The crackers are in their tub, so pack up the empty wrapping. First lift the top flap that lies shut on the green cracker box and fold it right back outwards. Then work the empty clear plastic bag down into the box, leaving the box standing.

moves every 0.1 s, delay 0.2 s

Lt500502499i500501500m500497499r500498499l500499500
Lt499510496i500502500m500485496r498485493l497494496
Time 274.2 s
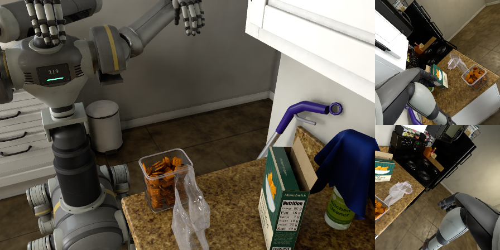C533 R431554421500600500539500408081t513490603i518589604m503590605r489590602l476588586e355544417 L497568478500600500461500592081t513510603i518411604m503411605r489410602l476412586e493568565

Lt499514493i500513503m500483494r497484493l496496497
Lt499513493i502517503m500483493r497484492l495496497
Li502516502m500484491r498485489l496496496
Li501516501m500488493r499486488l497493494
Li500513500m500491495r499489490l497492493
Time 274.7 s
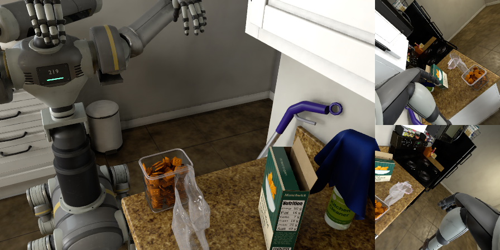C533 R431554421500600500539500408081t513490603i518589604m503590605r489590602l476588586e355544417 L497568478500600500461500592081t512524596i519426607m503391599r486392594l472408583e493568565

Li499512500m500494497l497492492
Li499513499m500495497l498495494
Li499512498m501495496l499497496
Li499511498m501495496l499497496
Lm500496496
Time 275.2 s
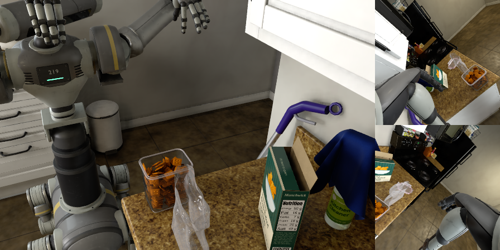C533 R431554421500600500539500408081t513490603i518589604m503590605r489590602l476588586e355544417 L497568478500600500461500592081t512526595i519446607m503377591r485378582l468398574e493568565

Lm500497497
hold
R501503499e502505496 L501503499e503504497
R502511496501500500500e507514489 L501510497501500500500e509514492
R503520494501500501500e510523483 L502519495e513525487
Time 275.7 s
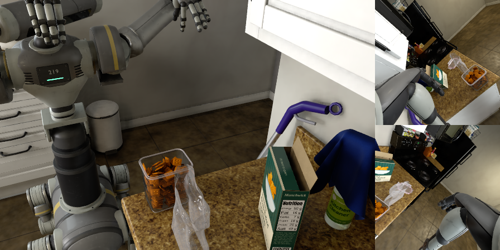C533 R431554421500600500539500408081t513490603i518589604m503590605r489590602l476588586e355544417 L497568478500600500461500592081t512526595i518455605m504372586r485378582l468396571e493568565

R503527494501500501500e511528480 L503525494501500501500e514533486
R502526496e510527481 L502525496501500501500e512535487
R500522499501500500500e507521485 L500522499e510534487
R499521501e505517488 L500521501e509533488
R500519501e504514490 L500519500e508531488
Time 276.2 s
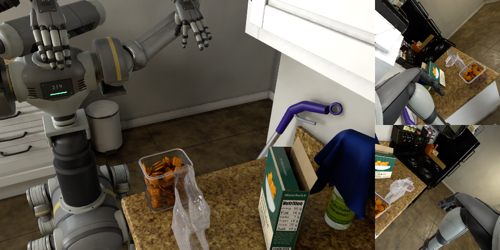C533 R433567419499600502539502408081t513490603i518589604m503590605r489590602l476588586e359556408 L498580476499600502461498592081t512526595i518455605m504372586r485378582l467396571e500582559

R500519501e503513491 L500519500e507531488
R499519502499500500500e503513491 L499520502e507532488
R498517504e502511493 L498518504500500500500e506532489
R497510506499500500500e503509496 L498512506499500499500e502527491
R497502507499500499500 L497504506e500516495
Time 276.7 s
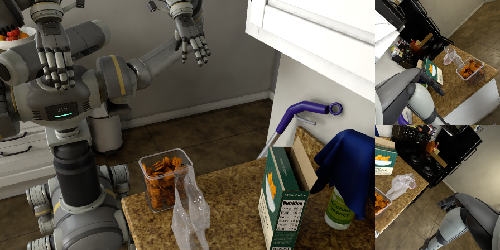C533 R432578419499600502539502408081t513490603i518589604m503590605r489590602l476588586e361565402 L497591476499600501461498592081t512526595i518455605m504372586r485378582l467396571e504600552

R498499505 L498499504499500500500e499505499
R498498503499500500500
hold
L501503498501500500500
R502503497 L502503496
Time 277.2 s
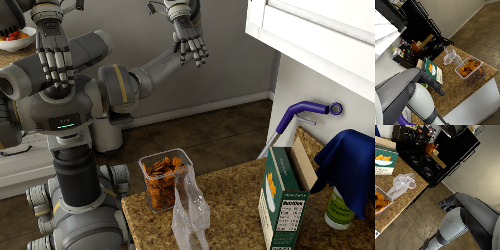C533 R431579422500600499539499408081t513490603i518589604m503590605r489590602l476588586e362567401 L496592479500600499461501592081t512526595i518455605m504372586r485378582l467396571e504608550

L512505484500491498500e488485506
L527510468500480496500e483470504
L536513458501475494500e489463493
L539515454501475494500e498463480
R501501498 L539515454501475494500e501461471
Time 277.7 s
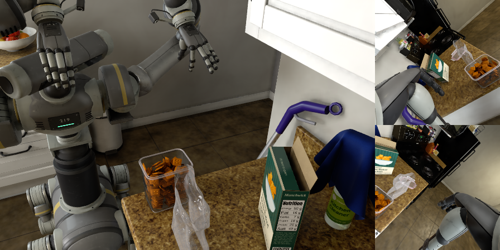C533 R431579422500600500539500408081t513490603i518589604m503590605r489590602l476588586e362567401 L504596469504600501444502583081t512526595i518455605m504372586r485378582l467396571e501601551

L538513455500475494500
L537511455500476494500
L538510454500478494500
L539509453500480494500e506470442
L539506453500481495500e515485438
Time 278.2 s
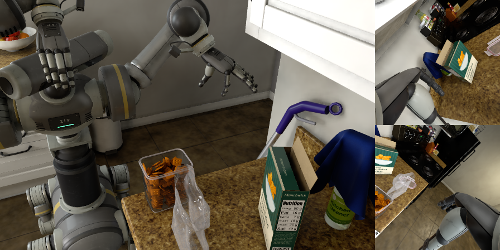C533 R431579422500600500538500408081t513490603i518589604m503590605r489590602l476588586e362567401 L525602444512599507414507550081t512526595i518455605m504372586r485378582l467396571e499578534

L539505453499482496500e520497437
L539505455499483496500e520505437
L538505459500485496500e516509441
L536507463500487496500e511511446
L533512473500490497500e510515458
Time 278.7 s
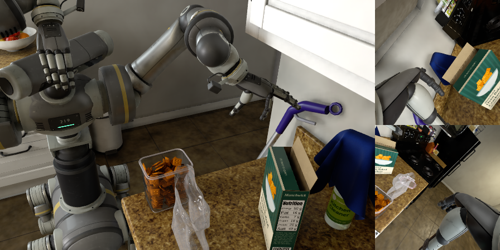C533 R431579421500600500538500408081t513490603i518589604m503590605r489590602l476588586e362567401 L545605419517598513403514518081t512526595i518455605m504372586r485378582l467396571e505571501

L529515483500493498500e509515472
L520511493500496498500
L507504498
hold
hold
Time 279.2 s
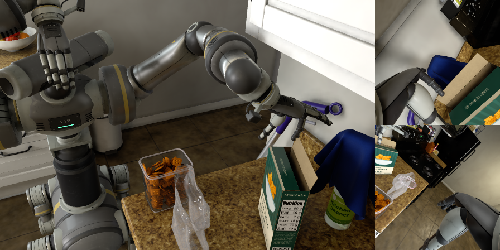C533 R431579421500600500539500408081t513490603i518589604m503590605r489590602l476588586e362567401 L560611408519597516402518503081t512526595i518455605m504372586r485378582l467396571e510577480

hold
hold
L502509501499499500500
L504520501499498500500
L505525501
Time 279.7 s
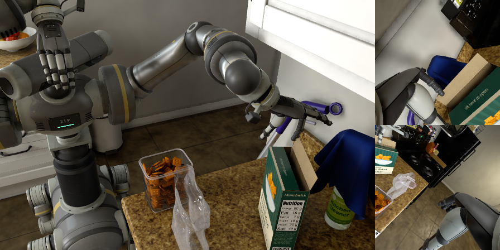C533 R431579421500600500538500408081t513490603i518589604m503590605r489590602l476588586e362567401 L560611408519597515402519503081t512526595i518455605m504372586r485378582l467396571e510577480

L502523500
L500519500
L499516500
L498514500
L497512500
